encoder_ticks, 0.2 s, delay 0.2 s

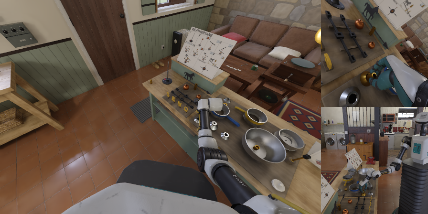R joints 31 -2 64 -11 -58 14, 615 -234 60, 0 0 -100, 98 -19 0, 11, tips 16 34 124, 24 60 125, 7 60 125, -10 40 63, -21 39 57. Torso joints 397. Base. Camera 73 10 733, 61 11 -79, 17 -99 0
2395,2026,2775,1928,1393,2209,11,16,34,124,24,60,125,7,60,125,-10,40,63,-21,39,57,397,0,0,2048

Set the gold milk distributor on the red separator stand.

2395,2026,2798,1931,1371,2205,0,17,53,117,22,49,121,6,51,121,-10,40,59,-21,40,54,397,0,0,2048
